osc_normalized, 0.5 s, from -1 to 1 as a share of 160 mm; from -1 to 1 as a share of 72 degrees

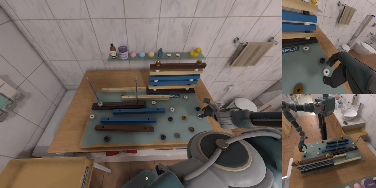R 200 -559 924, 33 7 -94, 19 -98 0, 40, tips 15 19 124, 23 74 125, 6 74 125, -10 40 66, -22 39 59. Base. Head -32 50. Camera 115 -47 1520, 55 -34 -76, -53 -85 0

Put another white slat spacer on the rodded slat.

[-0.038, -0.052, -0.027, 0.000, 0.000, 0.000, 0.17, 0.000, 0.000, 0.000, 0.000, 0.000, 0.000, 0.000, 0.000, 0.000, 0.000, 0.000, 0.000, 0.000, 0.000, 0.000, 0.000, 0.000, 0.000, 0.000, 0.000]
